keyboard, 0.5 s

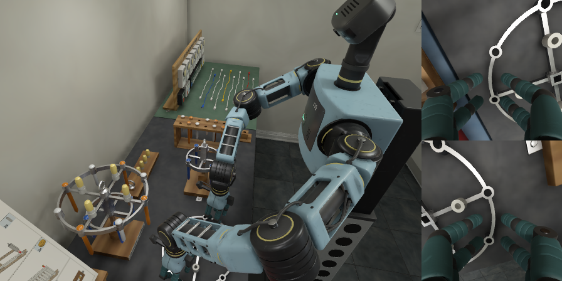R 59 794 577, 0 100 0, 50 0 86, 24, tips 18 -20 131, 19 20 131, -19 20 131, -19 -20 131. L -64 792 367, 0 100 0, 50 0 86, 23, tips 19 20 131, 19 -20 131, -19 -20 131, -19 20 131. Base. Camera 854, 3 61 79, 100 -4 0

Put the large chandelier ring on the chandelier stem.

R> f37 L> f38
